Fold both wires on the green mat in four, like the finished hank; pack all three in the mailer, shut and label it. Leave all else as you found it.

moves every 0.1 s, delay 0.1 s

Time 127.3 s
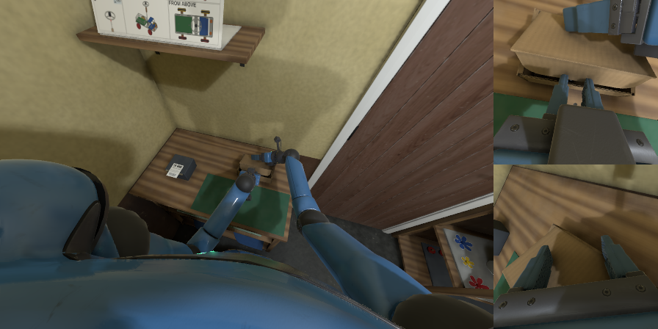C556 R517689392440563550580540545073e554638284 L509689364517575564597500474024e454654262 E514556

R498505496507500497500 L500506500491499503500
R499504496505500498500 L500504501494499501500
R499504497 L500502501497500501500
hold
hold
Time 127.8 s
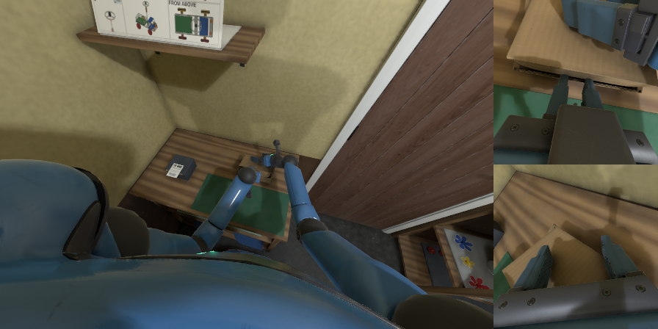C556 R516689391442558558581531550073e554641279 L509692364514585552597500475024e457653267 E514556

hold
R499505497501499499500 L500499501
R499505497504499498500 L500498499
R499505497507500497500 L499496494
R499505497509500497500 L496494489
R499506496512499496500 L490491485499502501500
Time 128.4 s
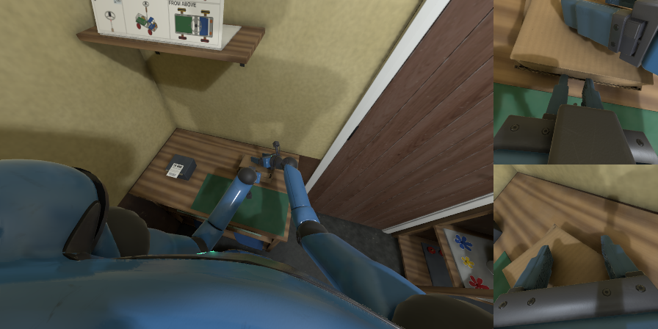C556 R516689391443556560581528551073e554643276 L509692363513585552597500475024e457654266 E514556

R499506496513499495500 L482489484498504504500
R499506497514500495500 L470489488497509508500
R499505497514500496500 L459490493496514511500
R500504498511500496500 L451492498495517512500
R500501499507500497460 L448492501495518512500
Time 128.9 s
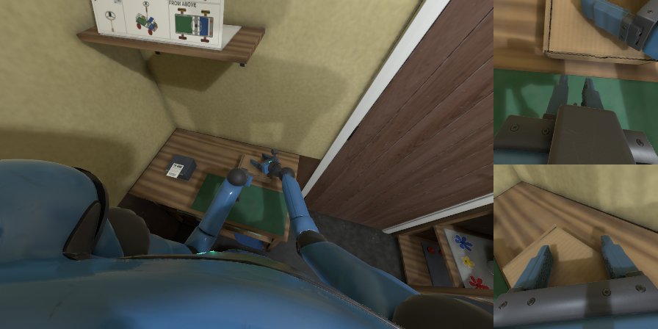C556 R516690390446541574582507556072e553646270 L496686355511588546592509461024e452654260 E514556

R501494500504500498460 L447492502496519510500
R501487500501499498460 L447492502498519508500
R500483497497498497500 L447492501500519506500
R500484492495497495460 L447493499502519505506
R500489486492496493460 L447494497506518505500
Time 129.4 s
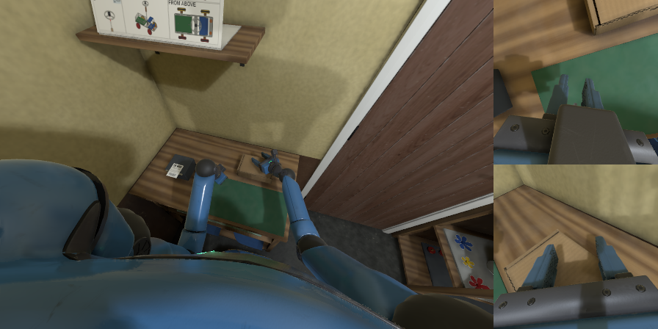C556 R516685389447540575582501558050e553647266 L467682355511592538570520431024e452654257 E514556

R500494482490495491464 L447496495509517504500
R501496481489494490500 L447497495512517505500
R501497481488494490500 L447497495515517506500
R501497483489494491500 L447497495518517508500
R501497485491495493500 L446497496520516511500
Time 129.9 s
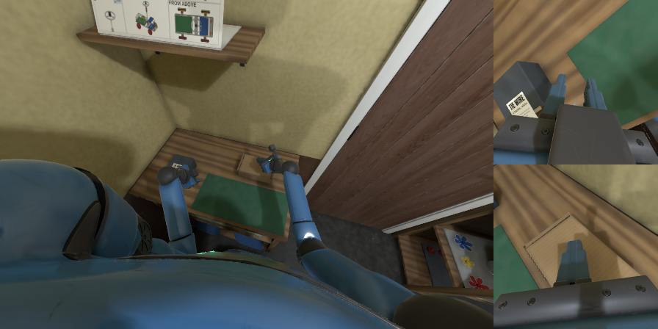C556 R516682380449561560576499565000e553648265 L438679353518585550541540418030e454654252 E514556

R500498490494497495500 L446499496522515514500
R499499495497498497500 L447500497523514516500
R499499498 L451501499521512517500
L459502501518510516500
L472503501512506512500
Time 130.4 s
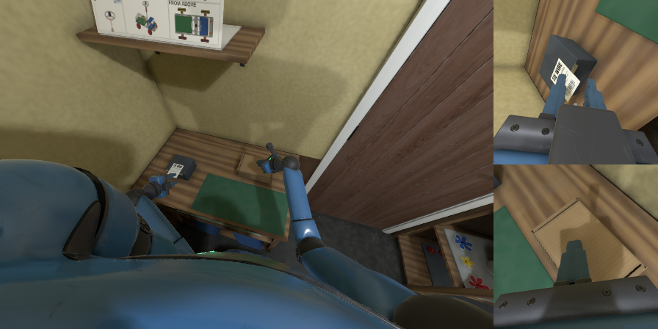C556 R517681375451571551572499569000e553648266 L409679351517564575503576435030e457654253 E514556

L484502500507503507500
L494500499503501503500
hold
hold
hold
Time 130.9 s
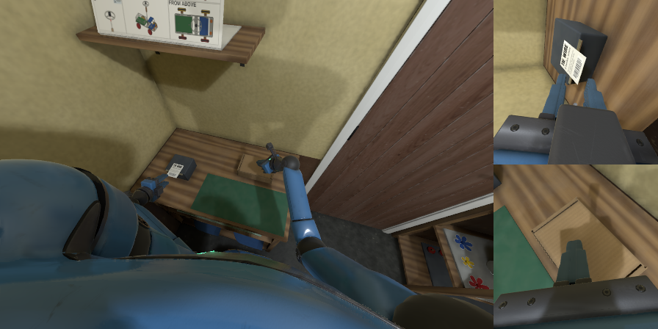C556 R517681375451571551572499569000e553648265 L401679351515556582490583445030e456654255 E514556

L501503505
L502507509
L504511513
L504513516
L503511516
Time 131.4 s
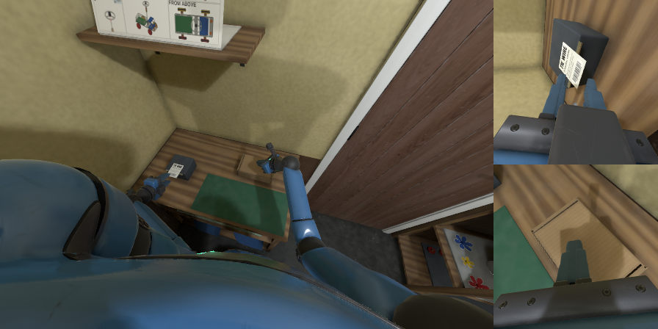C556 R517681375451571551572499569000e553648266 L402682355515556582490583445030e454654256 E514556

L503508512
L502505507
L501502503
L500500501
hold
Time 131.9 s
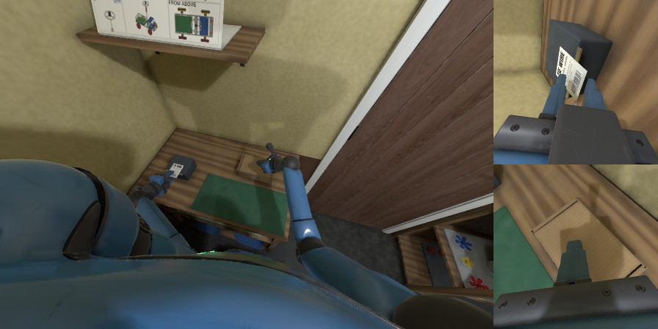C556 R517681375451571551572499569000e553648265 L403687360515556582490583445030e452654257 E514556

L500499500500500500470
hold
L500500500
hold
hold
hold
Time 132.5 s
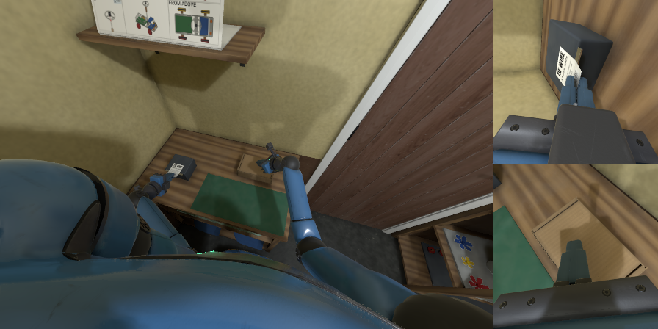C556 R517681375451571551572499569000e553648265 L403687361515556582490583445006e452654258 E514556

hold
L500504498498499499500
hold
hold
hold
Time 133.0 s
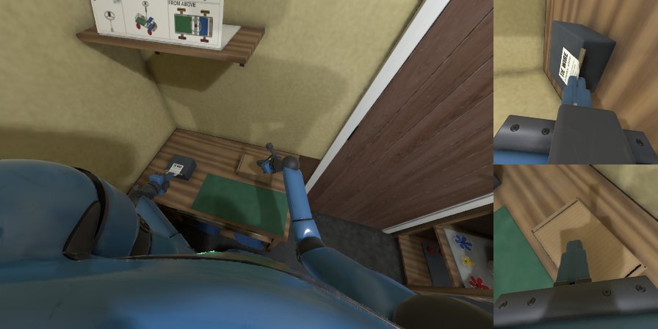C556 R516681375451571551572499569000e553648266 L403685361515555582488584447001e452654258 E514556

R497503499 L499503495
R494507498500501500500 L497502491
R491512496499502500500 L496497485497499498500
R489515495 L496489484497499498500
R491516496500501501500 L498478486495499498500
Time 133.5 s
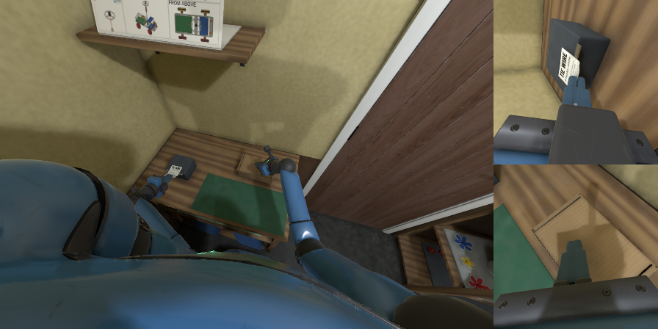C556 R514685374452571552573500568000e552648264 L402684357515556581490583445000e453654257 E514556

R495515497 L504471489494500497500
R499511499500501500500 L516473496492500496500
R500506500 L528479503491500497500
R502499501 L540489509492501498500
R505493502 L549497512493501499500
